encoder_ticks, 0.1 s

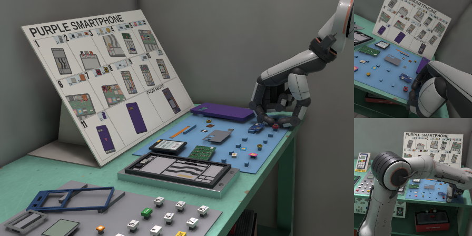R joints 46 11 109 33 52 -81, 542 -288 762, 4 18 -98, 100 -9 2, 0, tips 24 52 154, 26 80 157, 9 62 97, -14 58 86, -30 57 78. Torso joints 254. Base. Camera 281 654 1098, 47 -83 -30, -88 -47 -5
2566,2175,3288,2428,2639,1130,0,24,52,154,26,80,157,9,62,97,-14,58,86,-30,57,78,254,0,0,2048

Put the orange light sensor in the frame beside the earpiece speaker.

2566,2173,3283,2422,2644,1136,0,25,53,154,26,77,155,9,63,96,-14,58,85,-30,57,78,254,0,0,2048
